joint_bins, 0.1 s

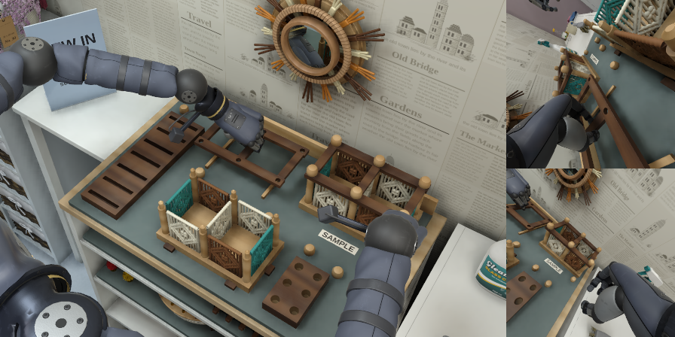R joints 85 75 -80 97 84 -58 8, 568 -396 1017, 1 0 -100, 96 26 1, 9, tips 15 30 124, 15 64 125, 6 44 74, -10 40 66, -21 39 59. L joints 83 21 -100 68 93 -31 -45, 686 25 888, 43 6 -90, -16 99 0, 3, tips 15 -34 124, 15 -60 125, 7 -43 67, -10 -40 60, -21 -40 54. Torso joints 691. Base. Camera -23 -618 1931, 48 43 -76, 68 -74 1

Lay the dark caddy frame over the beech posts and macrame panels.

128 128 128 128 128 128 128 25 128 128 128 128 128 128 128 128 128 128 128 128 128 128 128 138 131 125 143 120 126 146 0 128 128 128 128 128 128 128 128 128 128 128 128 128 128 128 127 128 128 128
